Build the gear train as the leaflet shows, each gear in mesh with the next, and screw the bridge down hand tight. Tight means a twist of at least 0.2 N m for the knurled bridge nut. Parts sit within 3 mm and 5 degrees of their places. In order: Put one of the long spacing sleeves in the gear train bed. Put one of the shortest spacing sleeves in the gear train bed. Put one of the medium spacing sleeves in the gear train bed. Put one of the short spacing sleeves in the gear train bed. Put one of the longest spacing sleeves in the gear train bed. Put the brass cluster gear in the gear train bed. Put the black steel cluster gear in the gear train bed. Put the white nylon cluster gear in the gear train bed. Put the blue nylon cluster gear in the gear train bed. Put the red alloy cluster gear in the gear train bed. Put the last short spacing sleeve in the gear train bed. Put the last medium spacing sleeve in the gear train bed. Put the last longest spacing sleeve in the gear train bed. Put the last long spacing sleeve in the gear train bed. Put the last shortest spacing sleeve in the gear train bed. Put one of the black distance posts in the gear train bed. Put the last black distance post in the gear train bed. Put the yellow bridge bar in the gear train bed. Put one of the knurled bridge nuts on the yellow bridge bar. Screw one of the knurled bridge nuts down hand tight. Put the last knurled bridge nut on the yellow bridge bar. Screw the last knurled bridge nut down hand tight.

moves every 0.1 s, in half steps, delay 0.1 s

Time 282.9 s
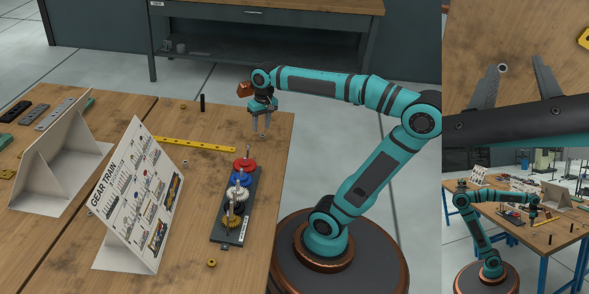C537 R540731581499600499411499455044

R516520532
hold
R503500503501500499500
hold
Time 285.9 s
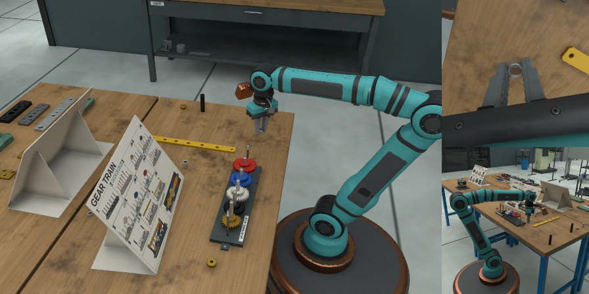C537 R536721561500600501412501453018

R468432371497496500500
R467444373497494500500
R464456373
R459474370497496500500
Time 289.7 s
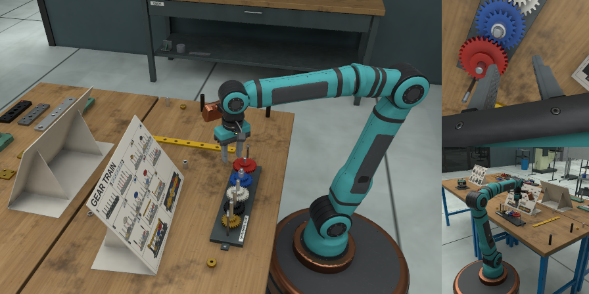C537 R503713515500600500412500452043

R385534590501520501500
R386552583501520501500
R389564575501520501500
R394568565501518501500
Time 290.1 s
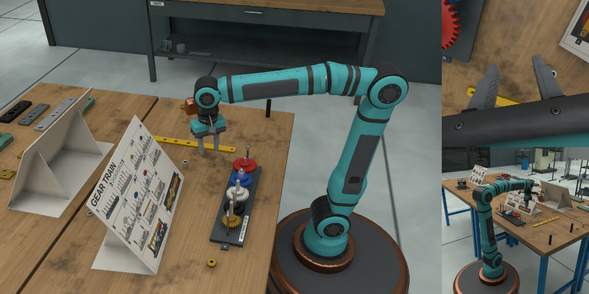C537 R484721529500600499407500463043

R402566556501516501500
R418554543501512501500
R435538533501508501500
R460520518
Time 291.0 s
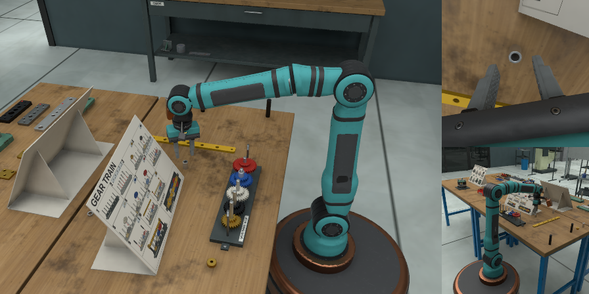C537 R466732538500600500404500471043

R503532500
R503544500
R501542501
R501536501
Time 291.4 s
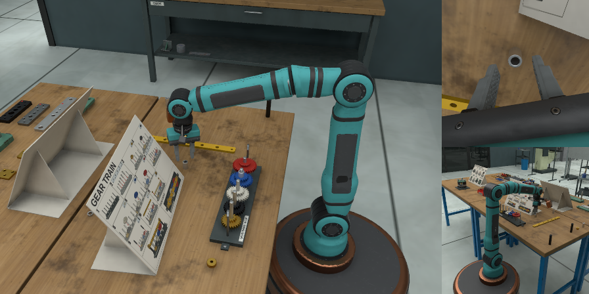C537 R466737538500600500404500471043

R503532500
R503522500
hold
hold
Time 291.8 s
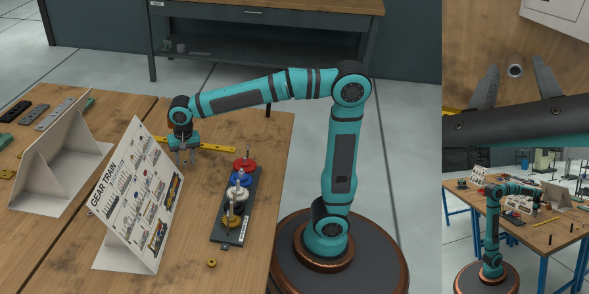C537 R466743538500600500404500471043

R503498500500500500468
hold
hold
hold
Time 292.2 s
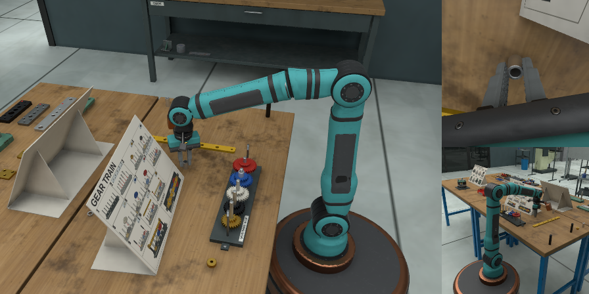C537 R466743538500600500404500471018

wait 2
R513474491500500500490
R526448478500498500500
R554428453499494501500
R579424430499488501500
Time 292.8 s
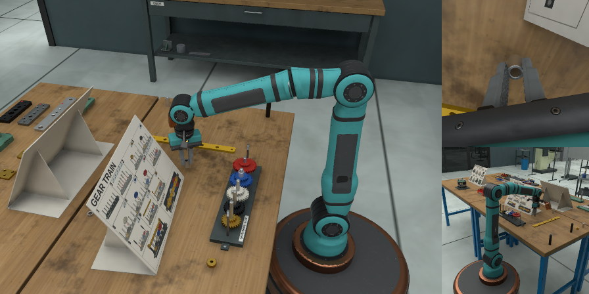C537 R469737535500600500405500470018

R596426412500486500500
R601426406500484500500
R602428404500482500500
R603430402499482499500
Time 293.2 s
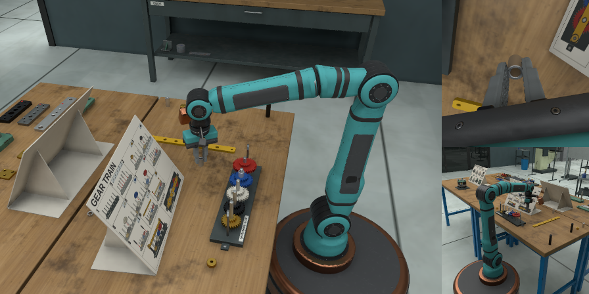C537 R485724520499600501408499461018

R603432399499482499500
R600434399499482499500
R595444399499484499500
R587456403499486499500
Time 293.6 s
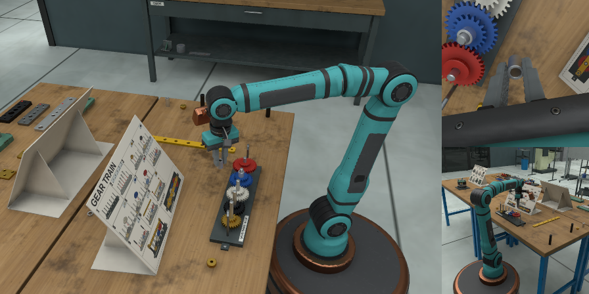C537 R502713503499600501412500452018

R571476415499490499500
R555490433497492500500
R533500459
R516500479
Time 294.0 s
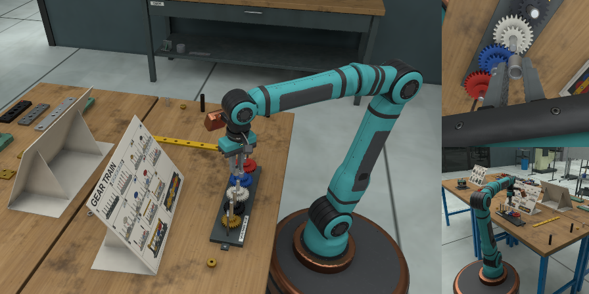C537 R512711491499600500415499447018

R506500495499500499500
hold
hold
R501508499
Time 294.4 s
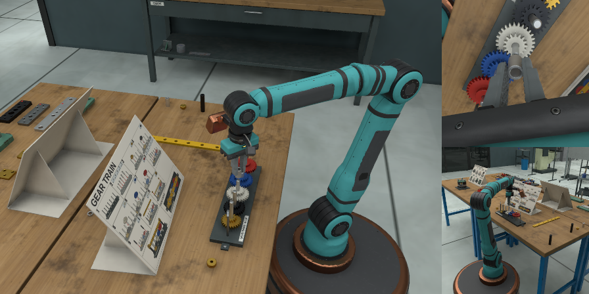C537 R513711490500600500415500447018

R501516499
R501522499
R501518499
R501520499
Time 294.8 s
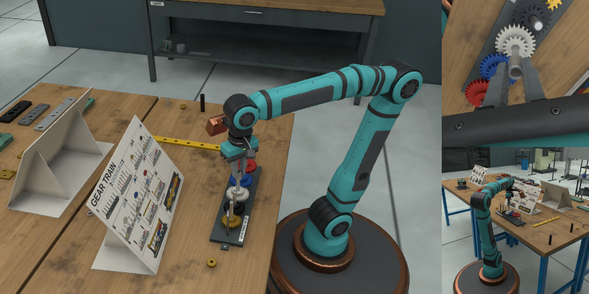C537 R513714490500600500415500447018

R503524500
R503538500
R503548500
R501546499
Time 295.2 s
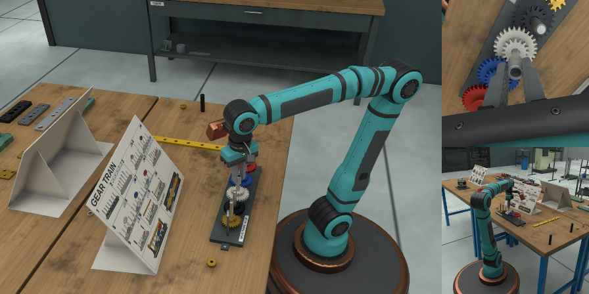C537 R513720490500600500415500447018

R503538500500500500516
R503520500
R503508500
hold
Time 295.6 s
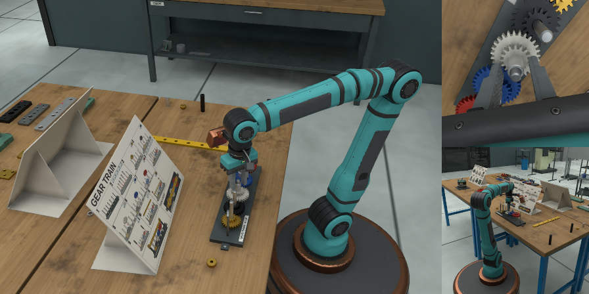C537 R513725490500600500415500447034

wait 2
R501470501
R497442506
R470422530
R438424560500502500510
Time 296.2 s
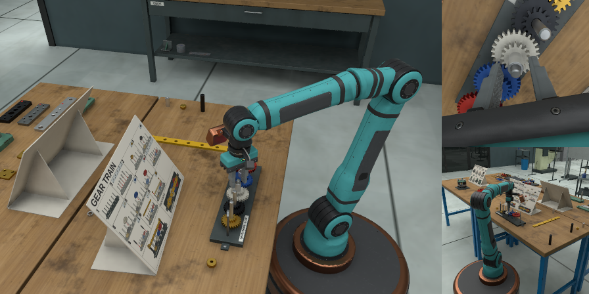C537 R513720490500600500415500447034

R407438588
R392450605501504499500
R387462613
R385472617501504501500
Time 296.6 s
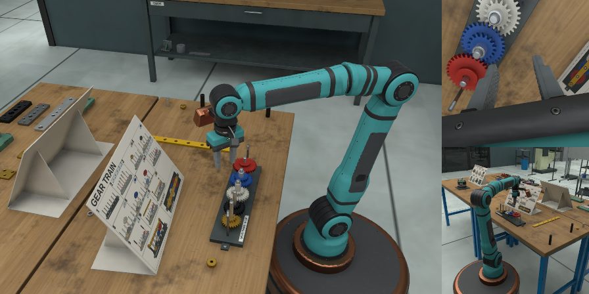C537 R497709504500600499414500448044

R383484618501504501500
R382494620
R381504618503504500500
R381512618501504501500
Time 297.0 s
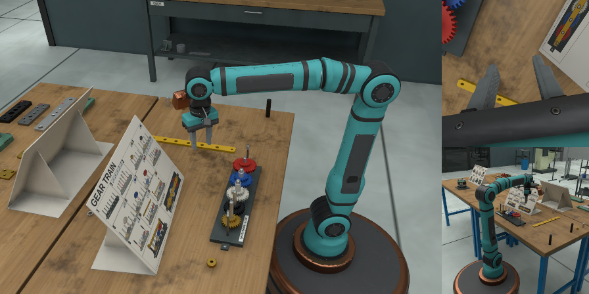C537 R477707524500600499413500450044

R379522614501504501500
R378528610501504501500
R376538604501504501500
R372544597501504501500
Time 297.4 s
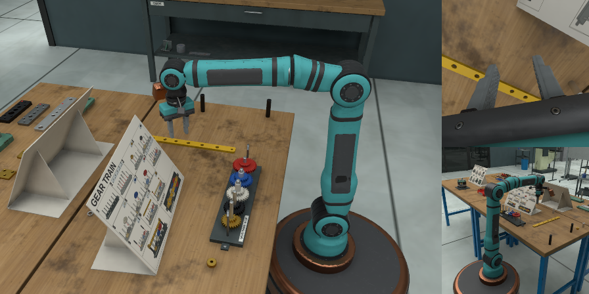C537 R456710543500600499412500452044

R366550588501504501500
R363554575
R362554557501504501500
R367550536
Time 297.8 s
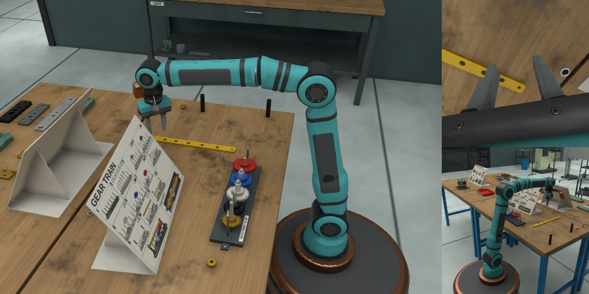C537 R433719558500600499411500454044

R386538515
R411526501
R448512496501500501500
R476504498
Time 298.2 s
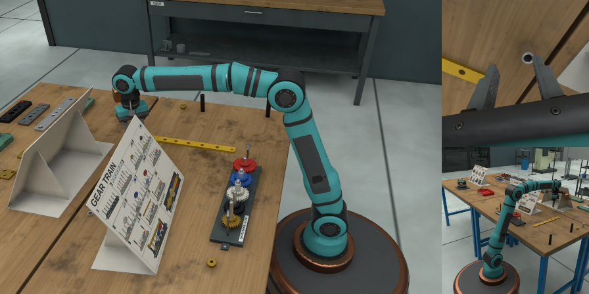C537 R414725561500600500411500455044

hold
hold
hold
R501516501
R501536501
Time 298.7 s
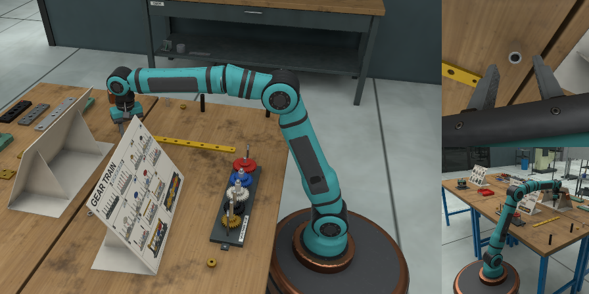C537 R412726560500600500411500455044

R501548501
R501548501
R503542503
R503536503
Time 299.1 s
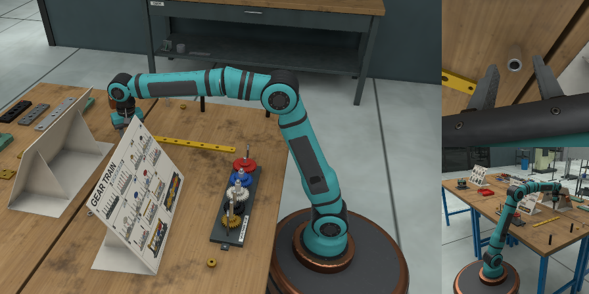C537 R412734561500600500411500455044

R504524502
R503510500
hold
R503498500500500500468
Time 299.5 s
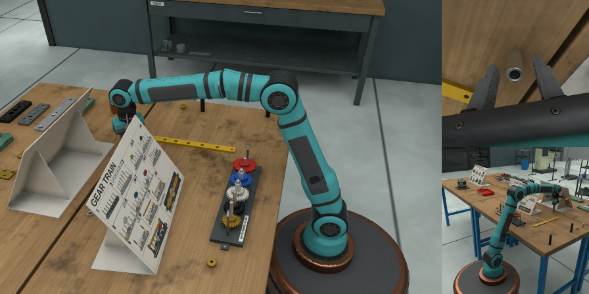C537 R412738561500600500411500455044

hold
hold
hold
hold
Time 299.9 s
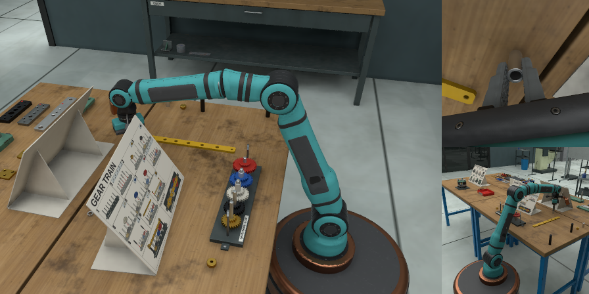C537 R412738561500600500411500455018

hold
R501496501500500500490
R503492500
R503464500
R508430500
R525392501
R548372499
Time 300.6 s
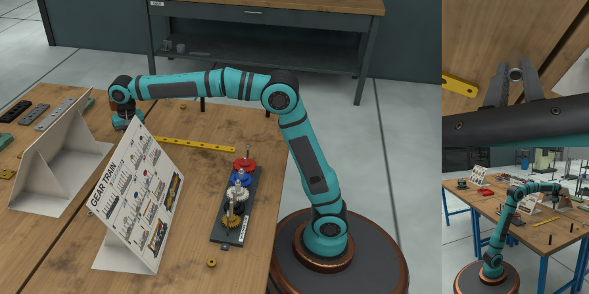C537 R413730561500600500411500455018

R575370490499498501500
R597380481
R615398465500496500500
R624416451
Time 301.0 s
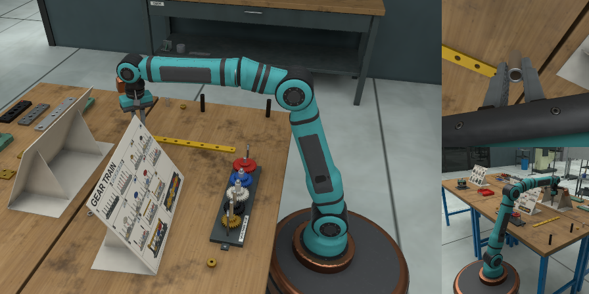C537 R428709558499600500411499454018

R627436431
R626452416500498500500
R621468402500496500500
R616478393
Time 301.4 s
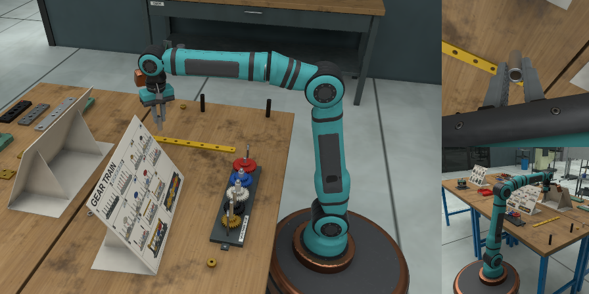C537 R449700545499600500412499453018

R608488384499496499500
R601496377
R596502371499496499500
R590506368
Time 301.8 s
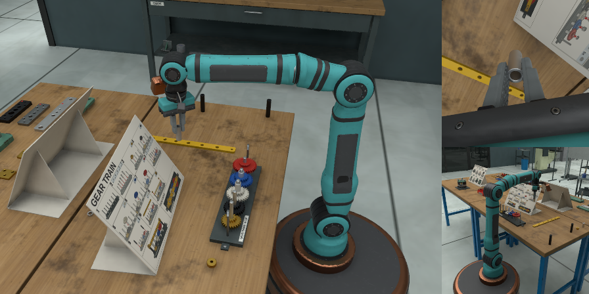C537 R467699524499600501413500451018

R587508368
R586512366497498500500
R586514366497496500500
R586516366
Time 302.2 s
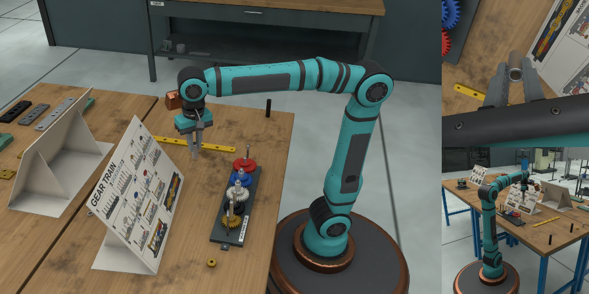C537 R481701502499600501414500450018

R587516365
R587518368499498499500
R589516375
R584514387499498499500
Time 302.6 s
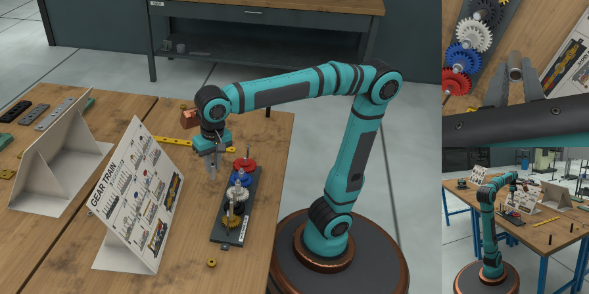C537 R496704479499600501414500448018

R573512408
R558508430
R536504456
hold
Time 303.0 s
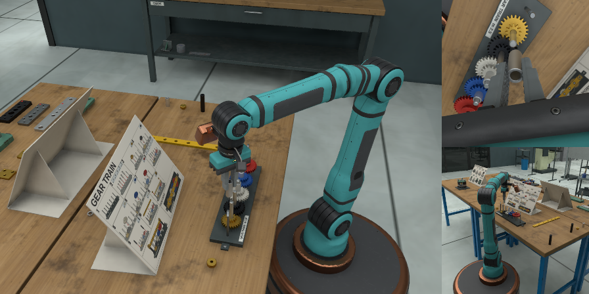C537 R507706466499600501415500448018

hold
hold
hold
R503508500500498500500
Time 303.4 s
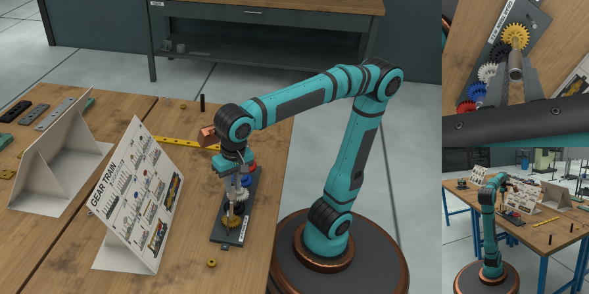C537 R507706465500600500415500448018

R501516501
R501522501
R501518501
R503518500
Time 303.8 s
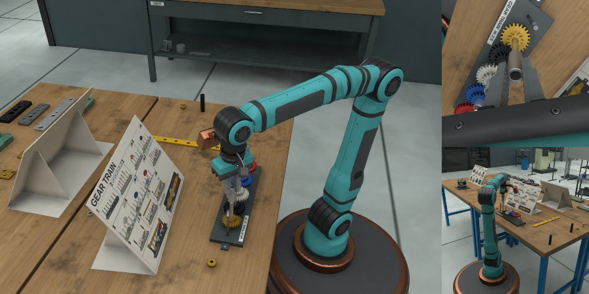C537 R507710465500600500415500447018

R503522500
R503538500
R503552500499500501500
R503562500
